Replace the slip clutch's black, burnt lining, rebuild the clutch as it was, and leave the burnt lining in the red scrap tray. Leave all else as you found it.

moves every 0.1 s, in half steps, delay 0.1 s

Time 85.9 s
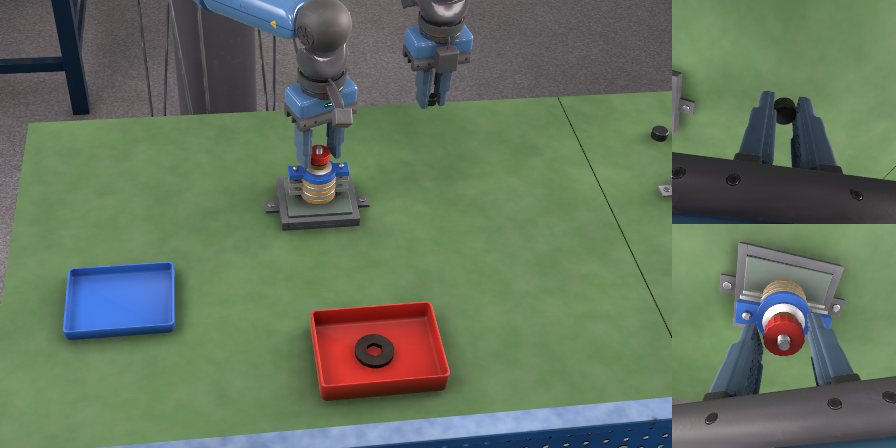C545 R504741529499600500413499450042e447685585 L548738562500600500596500529019e529684639

R500500500500502500460
R500500500500502500460
R500500500500500500460
R500500500500500500460
hold
hold
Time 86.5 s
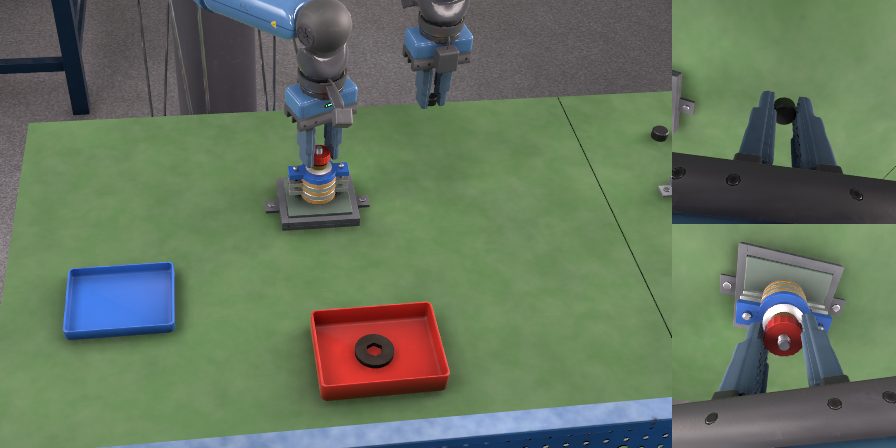C545 R504741529499600500413499451032e447685585 L548738562500600500596500529019e529684639

R500500500500524500500
R500500500500564500500
R500500500499592499500
R500500500499602499500
R500500500500602500500
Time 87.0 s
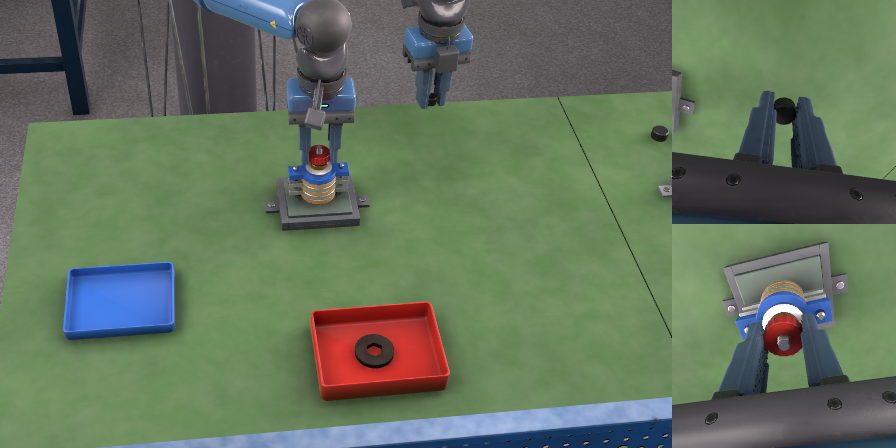C545 R504741529500600500400500491032e447685585 L548738562500600500596500529019e529684639

R500500500500600500500
R500500500500602500500
R500500500500602500500
R500500500500602500500
R500500500499602499500
